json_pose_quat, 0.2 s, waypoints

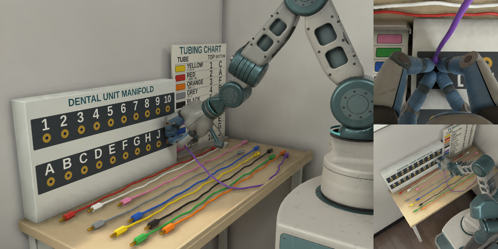R 611 -115 924, 82 0 -57, 41 71 58, 9, tips 0 -16 155, 16 0 155, 0 12 153, -10 0 153. Camera -70 745 1212, 58 -79 -23, -81 -59 -1
{"arm": {"position": [0.611, -0.115, 0.924], "rotation": [0.427, 0.338, 0.820, 0.175], "gripper": 0.009, "thumb": [0.000, -0.016, 0.155], "index": [0.016, 0.000, 0.155], "middle": [0.000, 0.012, 0.153], "ring": [-0.010, 0.000, 0.153]}}

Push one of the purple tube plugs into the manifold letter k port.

{"arm": {"position": [0.607, -0.115, 0.924], "rotation": [0.429, 0.338, 0.819, 0.176], "gripper": 0.034, "thumb": [0.000, -0.027, 0.157], "index": [0.027, 0.000, 0.158], "middle": [0.000, 0.026, 0.157], "ring": [-0.026, 0.000, 0.157]}}
